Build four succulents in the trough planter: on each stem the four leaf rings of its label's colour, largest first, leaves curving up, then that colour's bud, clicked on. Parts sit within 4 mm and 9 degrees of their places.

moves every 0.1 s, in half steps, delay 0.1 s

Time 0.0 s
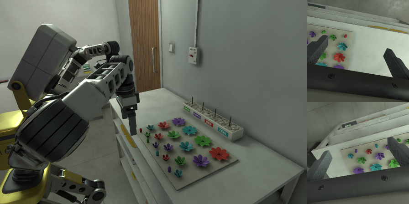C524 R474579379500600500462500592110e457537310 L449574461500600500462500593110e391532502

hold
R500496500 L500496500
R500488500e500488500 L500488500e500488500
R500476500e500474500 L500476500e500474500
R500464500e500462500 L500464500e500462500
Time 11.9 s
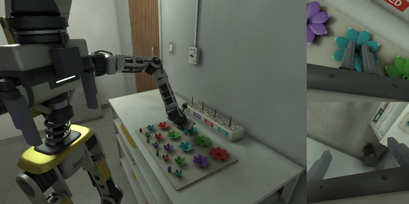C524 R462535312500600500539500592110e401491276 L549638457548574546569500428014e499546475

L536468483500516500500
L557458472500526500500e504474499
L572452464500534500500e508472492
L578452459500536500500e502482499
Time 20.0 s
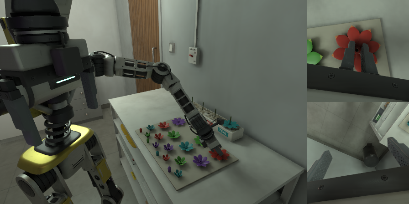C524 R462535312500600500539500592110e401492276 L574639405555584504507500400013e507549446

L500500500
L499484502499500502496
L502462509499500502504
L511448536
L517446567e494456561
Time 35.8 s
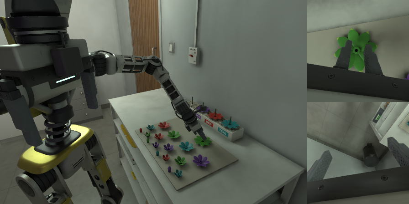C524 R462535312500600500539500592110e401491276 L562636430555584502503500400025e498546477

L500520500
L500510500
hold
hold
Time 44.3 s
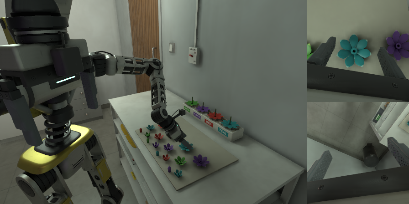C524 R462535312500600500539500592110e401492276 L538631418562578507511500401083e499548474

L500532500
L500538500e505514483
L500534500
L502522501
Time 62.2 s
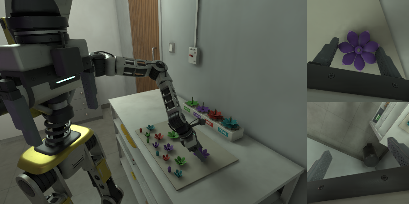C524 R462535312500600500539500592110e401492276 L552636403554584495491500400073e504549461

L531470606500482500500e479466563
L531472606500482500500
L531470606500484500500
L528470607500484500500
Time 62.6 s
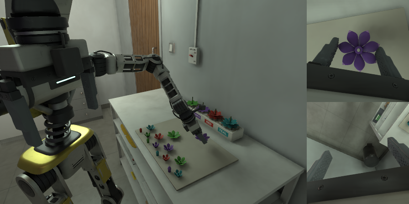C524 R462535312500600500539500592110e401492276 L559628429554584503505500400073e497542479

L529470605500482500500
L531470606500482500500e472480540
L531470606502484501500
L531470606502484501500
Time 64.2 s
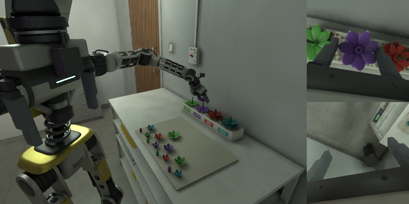C524 R462535312500600500539500592110e400492276 L579611499549584523542500409073e486537493

hold
L501500498499500502500
L501502496501500504500
L501506496
L500510500
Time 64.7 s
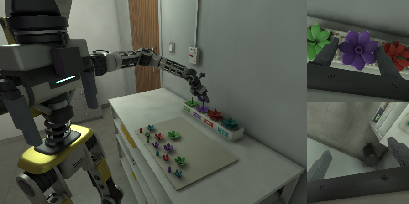C524 R462535312500600500539500592110e400492276 L579612498548585523542501409073e487537493

L499512502
L500514500
L500526500
L500538500
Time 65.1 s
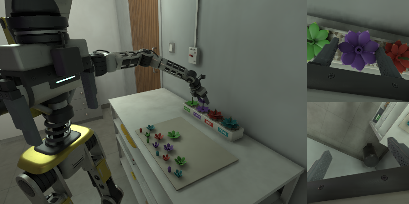C524 R462535312500600500539500592110e401492276 L579615498548585523542501409073e488538491

L500544500
L500540500
L500526500
L500512500
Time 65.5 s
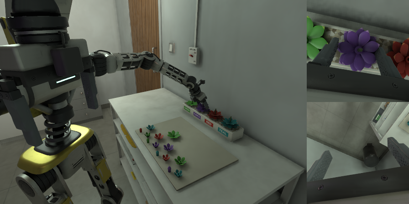C524 R462535312500600500539500592110e401492276 L579623498548585523542501409073e490542489

hold
L500500500
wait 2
L500500500500500500510
hold
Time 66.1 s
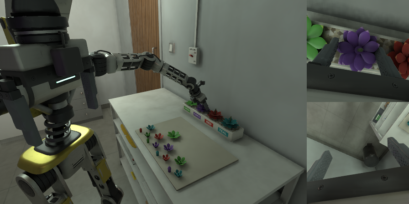C524 R462535312500600500539500592110e401492276 L579624498548585523542501409074e490542489

hold
hold
L500490500
L498470499
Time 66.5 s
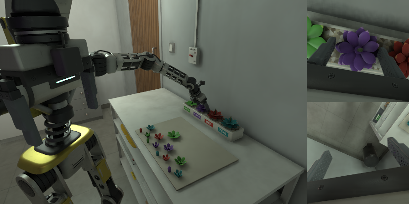C524 R462535312500600500539500592110e401492276 L579624498548585523542501409083e490542489

L485456486
L463456461
L442476440
L430502431498502499500
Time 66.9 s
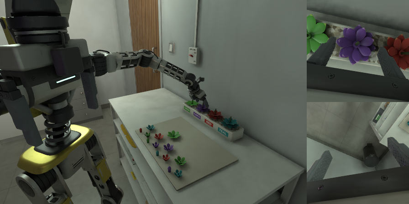C524 R462535312500600500539500592110e401492276 L575616494548585523542501409083e486538494

L425520425
L425524425500502500500
L425524425e494498507
L425524425
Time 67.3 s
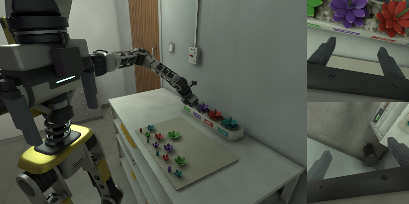C524 R462535312500600500539500592110e401492276 L560618479549584523541501409083e479537499

L426524424498502499500
L423526425
L425524425
L425524425500500500500
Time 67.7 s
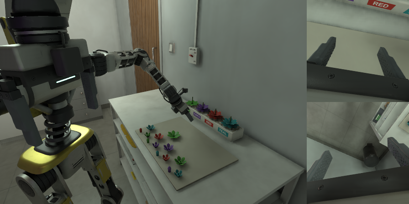C524 R462535312500600500539500592110e401491276 L544623463549584522540500408083e479538499

L428524428500502500500e533514470
L436520437e534512468
L453518452
L469526471500500500500
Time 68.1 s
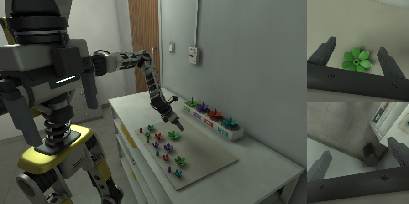C524 R462534312500600500539500592110e401491276 L528628447550584521539500408083e487541492

L485522486
hold
L500502500
hold
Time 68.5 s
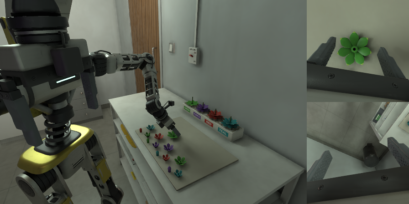C524 R462535312500600500539500592110e401492276 L525632444550584521539500408083e488543490

hold
L502516501
L502532501
L500538500
L500534500
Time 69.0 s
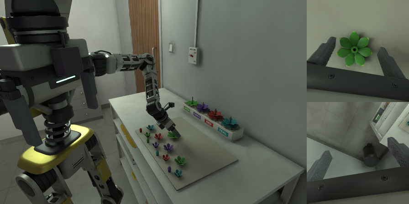C524 R462535312500600500539500592110e401492276 L525635444550584521539500408083e489545489

L500522500
L500510500
hold
hold
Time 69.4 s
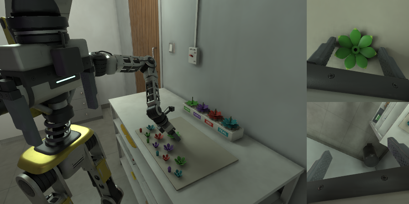C524 R462535312500600500539500592110e401492276 L525640444550584521539500408083e490547487

L500500500500500500487
hold
hold
hold
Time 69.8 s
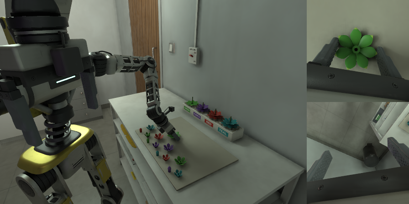C524 R462535312500600500539500592110e401492276 L525640444550584521539500408073e490547487

L499498502
L504484507500500500495
L511468520500498500500
L526462549500492500500
L542464574500486500500
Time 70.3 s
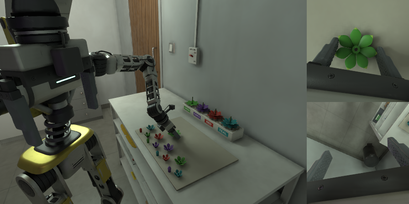C524 R462535312500600500539500592110e401492276 L526636447550584522540500408073e487544492

L548468588500484500500
L549468592500484500500
L549468592501484498500
L549468592501484498500
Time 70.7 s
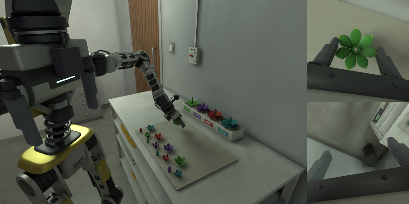C524 R462535312500600500539500592110e401492276 L535630463547584527549500413073e480540498

L550468590500484500500
L550466590500484500500
L550468590500484500500
L550468590500484500500
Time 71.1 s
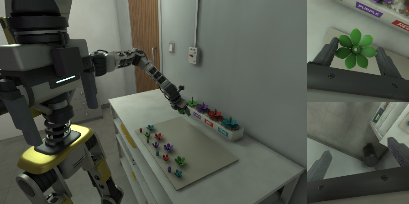C524 R462535312500600500539500592110e401492276 L547622485543584533560500420073e473537503

L550468590501484498500
L549468592502484499500
L550468590502484501500e520494489
L549468586500484500500e529492485
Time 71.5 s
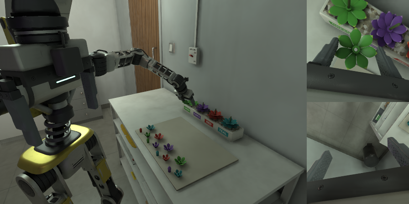C524 R462535312500600500539500592110e401492276 L557616503540584537568500427073e474537503

L543470578501486498500
L536476566501488498500
L523494546
L512508524502496501500
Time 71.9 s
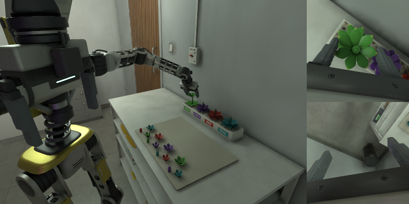C524 R462535312500600500539500592110e400491276 L566610521536584541576499435073e480536498

L506508510
hold
hold
hold
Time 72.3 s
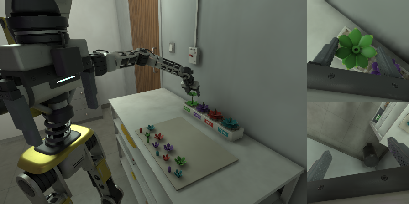C524 R462534312500600500539500592110e401491276 L568611523535584542577500436073e482537497

L500502500499500502500
L500504500499500504500
L500508500
L500510500
L500512500
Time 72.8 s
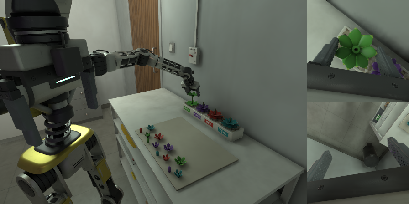C524 R462535312500600500539500592110e401491276 L568612523534584542577501436073e483537496

L501514498
L500526500
L500538500
L500544500
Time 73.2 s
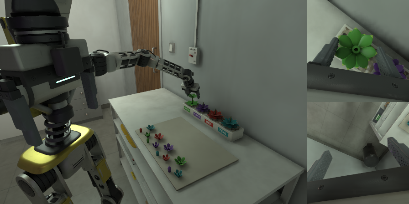C524 R462535312500600500539500592110e401491276 L568616523534584542577501436073e484539495

L501540498
L500526500
L500512500
hold
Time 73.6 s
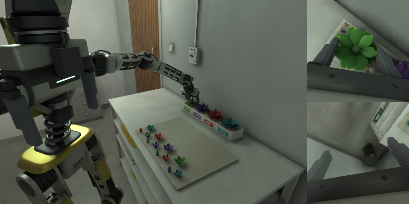C524 R462535312500600500539500592110e401491276 L568624523534584542577501436073e487542492

hold
hold
L500500500500500500510
hold
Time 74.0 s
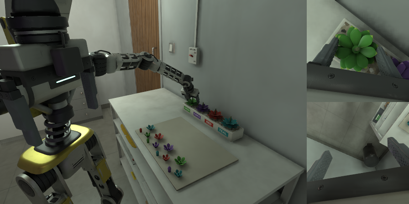C524 R462535312500600500539500592110e401491276 L568624523534584542577501436083e487542492

hold
hold
L500488500
L498470499
L484458489
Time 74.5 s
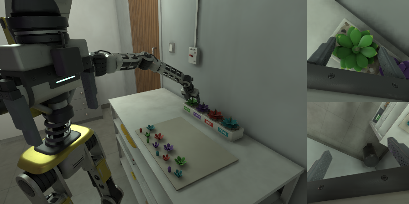C524 R462535312500600500539500592110e401491276 L568622522534584542577501436083e485541493

L462454471502498499500
L440468454505496497476
L426494444505494495500
L419512440505494495500
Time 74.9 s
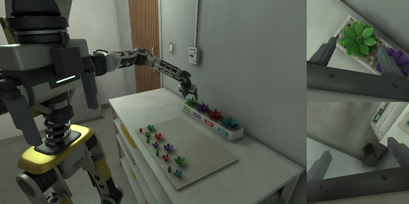C524 R462535312500600500539500592110e401491276 L560615517534583544578502437065e477537500

L417518440505496497500
L417520440505496497500
L417520440505494497500
L418520438505494497500
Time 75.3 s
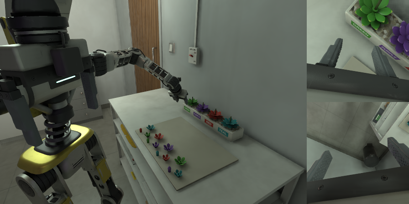C524 R462535312500600500539500592110e401491276 L541618502535580549580501440059e467536506

L418520438505494497500
L417518440505494497500
L417518440505496495500
L419518438505496495500
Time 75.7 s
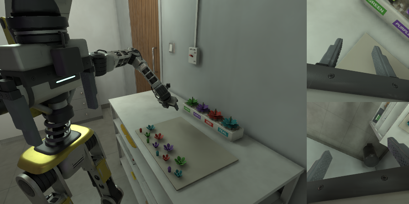C524 R462535312500600500539500592110e401491276 L525621491535577553582501443059e467537506

L419518438505494497500
L419518438505494497500
L419518440505494497500
L422516443505496497500
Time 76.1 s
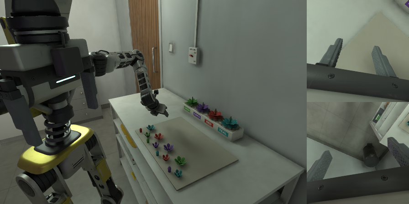C524 R462535312500600500539500592110e401491276 L508625478536574557584501446059e474540502

L431514450505496497500
L449516461503496497500
L469522477
L486520490
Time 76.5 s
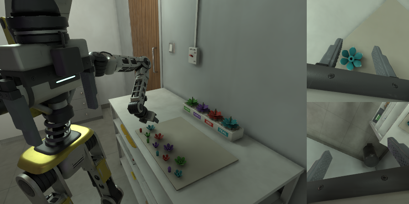C524 R462535312500600500539500592110e401491276 L493629466537571560586500448059e484551492

hold
hold
L500500500
hold
L500508500
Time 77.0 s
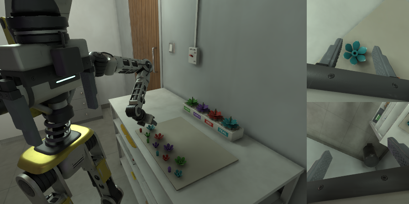C524 R462535312500600500539500592110e401491276 L492631466536571560586500449059e485552491

L500522500e512506487
L499532502e514512481
L502532501500498500500e509516484
L500526500
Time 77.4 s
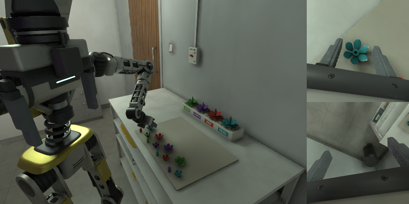C524 R462535312500600500539500592110e400492276 L492635466536571561586500449059e487554488

L500516500
hold
hold
L500500500500500500487
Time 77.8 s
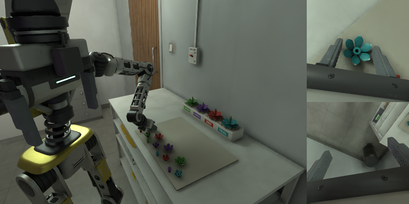C524 R462534312500600500539500592110e401492276 L492638466536571561586500449059e487555488

hold
hold
hold
L502498499500502500500
L518490497500506500495
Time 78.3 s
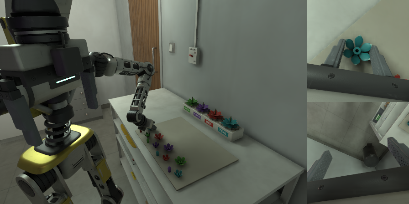C524 R462535312500600500539500592110e401492276 L492638466536571561586500449049e487555488

L539480494500512500500
L573472491500522500500
L599470486500532500500
L612470483501536498500
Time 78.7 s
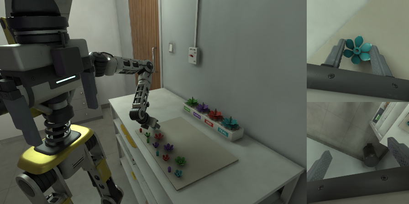C524 R462535312500600500539500592110e401492276 L500635465541571557581500442049e487551490

L615470482501536498500e497468512
L615470482500536500500e498470508
L613468481500538500500e495472511
L613470481500538500500e495474511
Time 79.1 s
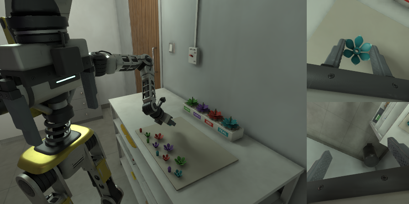C524 R462534312500600500539500592110e401492276 L527628461556571543561500420049e486543493

L613470481500536500500e498480506
L613470481500536500500e505484497
L611468481500538500500e508486494
L609468480498538499500e511486491
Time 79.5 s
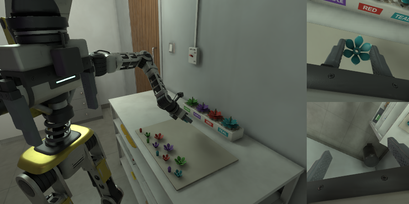C524 R462535312500600500539500592110e400492276 L549622457564571529540500408049e486540493

L609470480498536499500
L611472481500536500500
L610472478500538500500
L605472479500536500500e539486455
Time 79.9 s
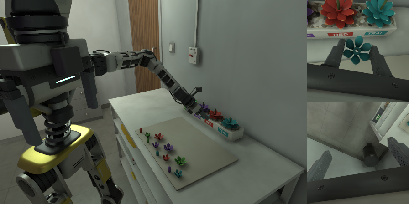C524 R462534312500600500539500592110e400491276 L573615453570571510514500401049e490538489

L601472480500534500500
L588474483500530500500
L570480488501524498500e527504456
L557486491501518498500e520526464
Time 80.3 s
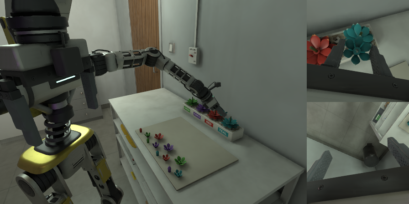C524 R462535312500600500539500592110e400492276 L596609449570571491487500401049e499535477

L538500492500512500500
L520512495500508500500
L509512498
hold
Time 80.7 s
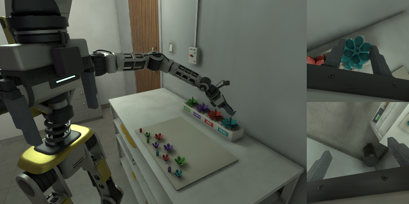C524 R462535312500600500539500592110e401491276 L603609448569571485479500402049e501541472

hold
hold
L501502496
L503504497
L503508497
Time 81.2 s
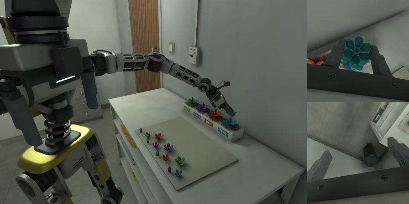C524 R462535312500600500539500592110e400491276 L603610447569570485479500402049e501541471

L500512500
L500512500
L500512500
L500518500
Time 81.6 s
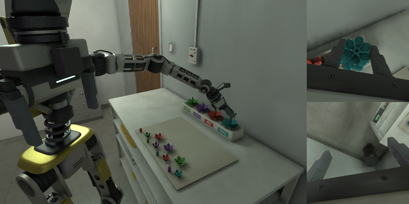C524 R462535312500600500539500592110e401491276 L603612447569570485479500402049e502542471

L500526500
L500530500
L500528500
L500520500
